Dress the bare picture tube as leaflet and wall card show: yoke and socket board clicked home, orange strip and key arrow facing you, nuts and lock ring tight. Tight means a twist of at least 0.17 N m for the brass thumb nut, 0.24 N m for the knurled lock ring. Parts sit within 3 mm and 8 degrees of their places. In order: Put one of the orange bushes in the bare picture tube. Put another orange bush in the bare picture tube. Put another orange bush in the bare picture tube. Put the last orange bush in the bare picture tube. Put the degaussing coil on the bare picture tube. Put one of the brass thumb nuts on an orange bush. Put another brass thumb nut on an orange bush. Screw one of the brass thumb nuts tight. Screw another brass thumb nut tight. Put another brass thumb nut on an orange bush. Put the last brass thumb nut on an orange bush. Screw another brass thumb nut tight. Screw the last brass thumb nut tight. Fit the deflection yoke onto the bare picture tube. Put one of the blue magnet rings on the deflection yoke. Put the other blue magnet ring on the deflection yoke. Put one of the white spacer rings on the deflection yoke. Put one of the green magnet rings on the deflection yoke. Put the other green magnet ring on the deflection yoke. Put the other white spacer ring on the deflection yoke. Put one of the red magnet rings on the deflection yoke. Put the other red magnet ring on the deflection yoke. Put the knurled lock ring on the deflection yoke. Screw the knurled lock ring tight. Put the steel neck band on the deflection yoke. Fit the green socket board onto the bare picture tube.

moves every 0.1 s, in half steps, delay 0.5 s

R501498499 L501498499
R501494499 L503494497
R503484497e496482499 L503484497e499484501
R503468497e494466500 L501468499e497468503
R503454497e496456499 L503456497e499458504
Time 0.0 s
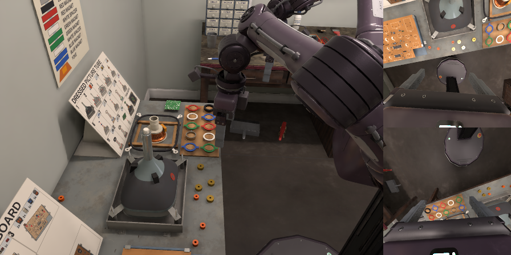C538 R570622483500600500467500406110e642545506 L524623402500600500533500594110e547546330

R501446499e497454494 L503448497e502456504
R501452499e496456496 L501452499e500458503
R503458497e496458499 L501456499e499460504
R501460499e494460500 L501460499e497462503
R501460499e494460500 L501462499e497462503
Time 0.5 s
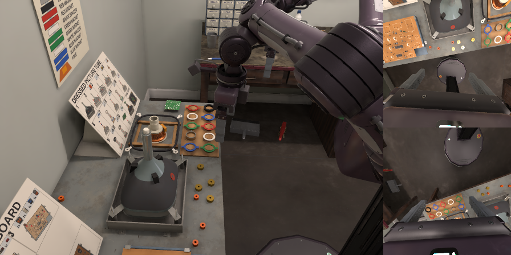C538 R570616483500600500467500406110e643538506 L524616402500600500533500594110e548539330

R503460497e496458499 L501460499e499460501
R503460497e496458499 L503460497e499460501
R503464497e493460502 L503466497e496462502
R503476497e493468504 L503478497e493470502
L501490499
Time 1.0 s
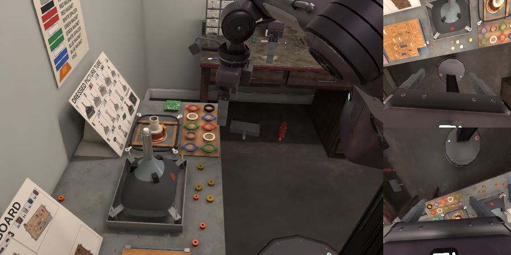C538 R570603483500600500467500406110e643527505 L524604402500600500533500594110e548528330

hold
hold
R501496499
hold
B501500501
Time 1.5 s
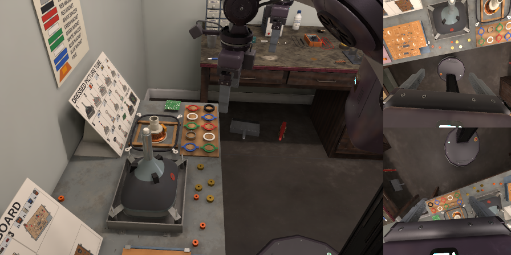C538 R570596483500600500467500406110e642518506 L524597402500600500533500595110e547519330

B506501504
L500500497 B513503511
B522504518
B529506524
B536507528
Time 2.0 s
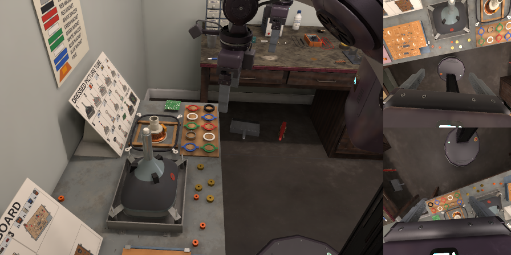C538 R570596483500600500467500406110e642518506 L524597402500600500533500595110e547520330

B541509533
B545510536
B547510538
B548510539
B547510539
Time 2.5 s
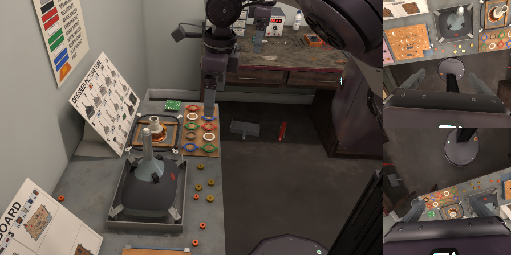C538 R550596480500600500474500403110e620518508 L511597395500600500526500597110e539520326

B546510537
B543509534
B538508531
B531506526
B525505520
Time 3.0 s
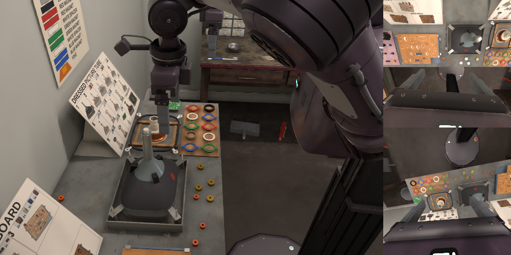C538 R512596469500600500489500401110e577518507 L485597379500600500511500599110e524520314

B517504514
B509502507
hold
hold
hold
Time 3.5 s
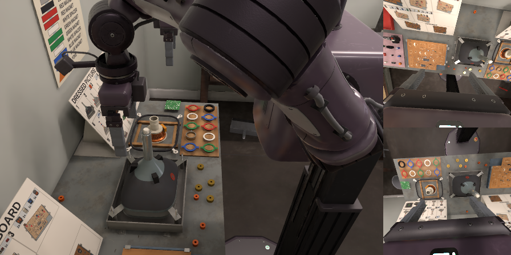C538 R484596456500600500500500400110e546519502 L467597364500600500500500600110e513520304

hold
hold
hold
hold
hold
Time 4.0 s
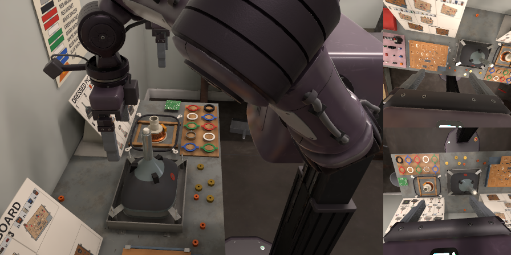C538 R482596455500600500501500400110e542518501 L467596363500600500499500600110e512520303

hold
R503498500
R500500503 L501500499
R499502507
R499504516500502503500
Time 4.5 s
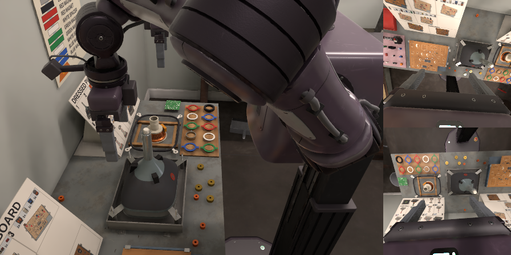C538 R481596455500600500501500400110e542518501 L466597363500600500499500600110e512520303

R501504523499504504500e512506508
R501506528499504504500e517504508
R498508534500504506500e517508511
R498512540500504506500e517514514
R500516544499504504500e520516516
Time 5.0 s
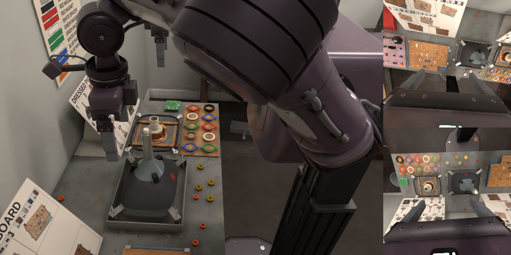C538 R481597457499600500500500400110e542519502 L466597363500600500499500600110e512520303

R503520547499504504500e523518519
R504524548499504507500e525522520
R509528546497504506500e526528522
R511534543499504504500e523530522
R513540542499502504500e521534522
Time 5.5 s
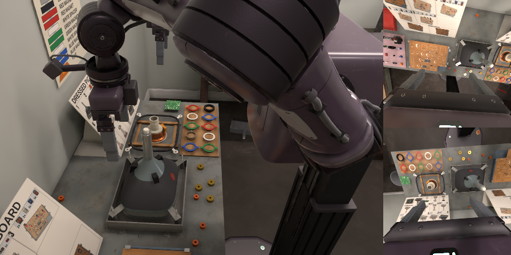C538 R480599466495600499497499400110e547522505 L466597363500600500499500600110e512520303

R514546538497498503500e521538522
R517552529496496502500
R516556521496496502500
R519560512496494502500e509550522
R521564504496490502500e508560524
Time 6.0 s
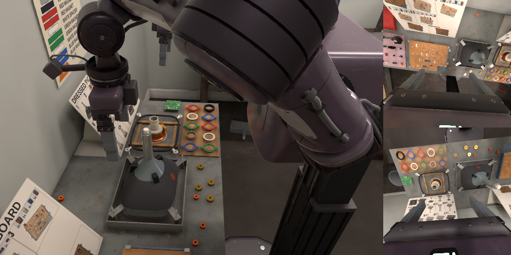C538 R482609481490599496494495400110e557532513 L466597363500600500499500600110e512520303

R520566494496488502500e501558520
R519568485497484500500e494558519
R520568475497482500500e491560516
R519566468497480500500e483560512
R517562461499476499500e473556511
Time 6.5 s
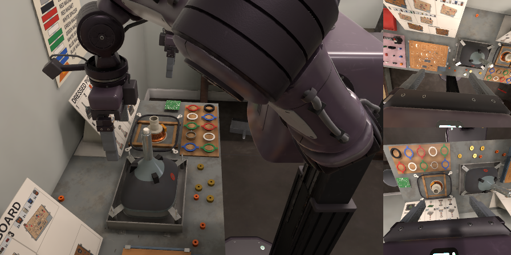C538 R486626486489599490500490400110e562545519 L466597363500600500499500600110e512520303

R518560457499474499500e471552508
R520556455500472500500e470548505
R520550455503470500500e466542504
R520546455503470500500e463536501
R521544457503470500500
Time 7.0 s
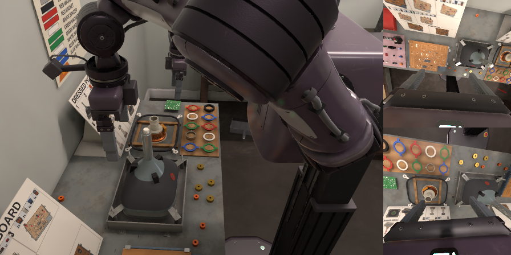C538 R490645479492599485518487403110e559560523 L466597363500600500499500600110e512520303

R520538461504470501500
R522534465506470500500e463524496 Le499500501
R522530471507470501500e460518496
R519528474509466503500e457514493
R519524480508470500500e460508496
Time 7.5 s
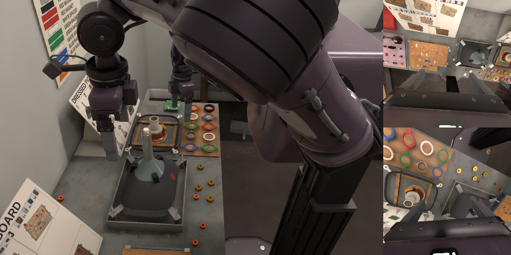C538 R495660467497599485545488412110e551571524 L466597363500600500499500600110e512520303

R519520485508476500500e466506495
R515516490507478501500e471506492
R515512492507480501500e476506494
R513512495507482501500e476500497
R510508498506484500500e479498496
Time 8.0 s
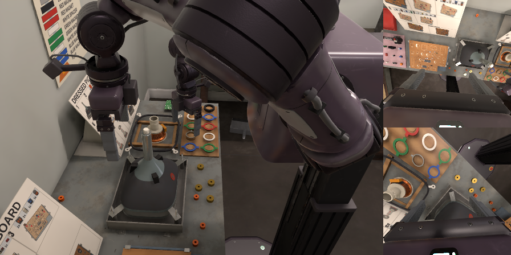C538 R500668460500600491569494428110e541576522 L466597363500600500499500600110e512519303

R507506498504488501500e484498496
R507504498504492501500
R507502498503494500500
hold
hold
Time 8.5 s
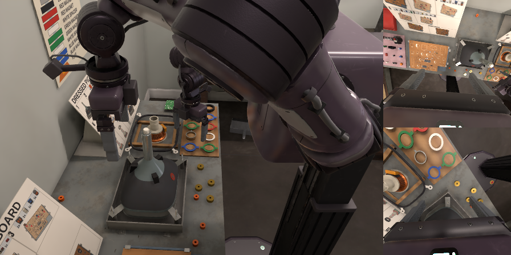C538 R503672459500600498581498442110e535576521 L466597363500600500499500600110e512520303

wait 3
R503498497
hold
R503498497
hold
hold
R488494492503492500460 L508512500500506500460e501496501
R471490487506482497460 L516532501500514500460e504494501
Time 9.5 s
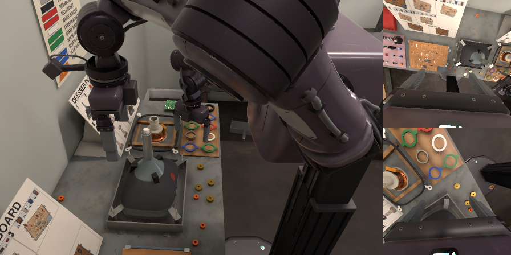C538 R504673459500600500584500445110e533576520 L466597363500600500499500600110e512520303

R444484478510468495460 L526558502500528500460e496508496
R418478464513456495500e385480441 L537582504500538500500e477530487
R400476455515448495460e366448415 L543600507501546501460e468540487
R390474454517442497460e372426394 L546610507503550500460e465538497
R387476454520440499464e396434386 L550612508501552499460e462536508
R387478454518440501500e419458388 L553610511501552501500e458538518
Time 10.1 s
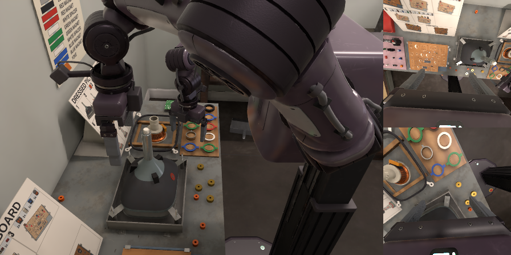C538 R499672457502600502589500454102e528576518 L468602363500600499507501600110e512519303

R388482456519440504500e439478396 L553612511501552501500e454544526
R385486453517440505500e450488401 L551612512500552500500e449548534
R387494451516438507500e460494405 L550612511500552500500e449554543
R384498451516438509500e470498412 L547612511501552501500e449566543
R384502451515440514500e478512424 L546612510501552501500e451598526
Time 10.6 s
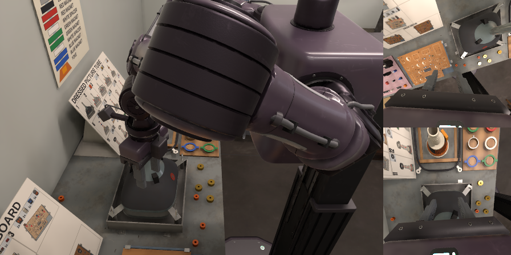C538 R466665444498598520599499511039e492562489 L481635366500600500555500583034e502530303

R387510451513440515500 L546612510501552501500e459630506
R387520451510438515500e487536449 L548612510500550500500e473640502
R388528453509438517500e492546459 L546610510500550500500e490634502
R395544457508440518500e493560469 L540598510501546501500e504620501
R402558458505438518500e498574482 L534582507501538501500e511596497
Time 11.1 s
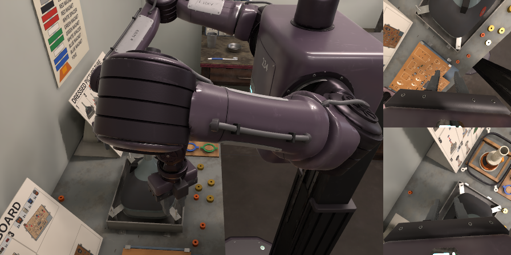C538 R433663430477593529576499565034e482560464 L494667369500600500589500545034e488549314

R418578464502438518500e504592496 L526556505500526500500e513568495
R433592472501440520500e511600500 L516532504500516500500e508538500
R459594486499448518500e517596505 L506514503
R480586492499456516500e521586501 L501504501
R494562500498468511500e520568505
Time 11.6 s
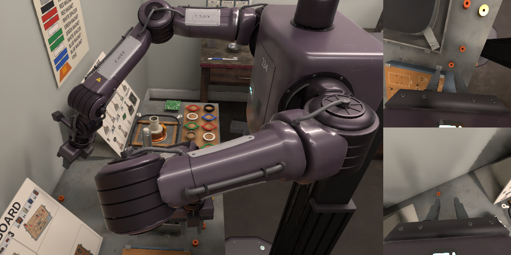C538 R405672418453586517533499594034e480569454 L504693372500600500600500506034e484578314

R504538501496480507500e516548507
R506518505e510528504 L503498500
R506508503499498501500e506514497
hold
hold
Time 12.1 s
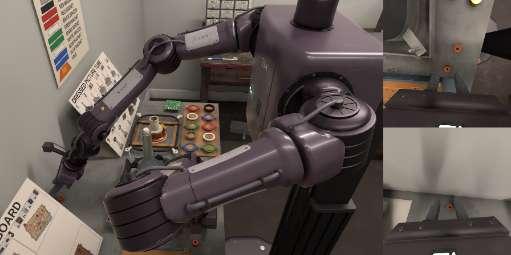C538 R391695412439578491484499599034e483592453 L507700372500600500600500495034e486588314

hold
hold
R504498504 L503498500
R506498505
hold
hold
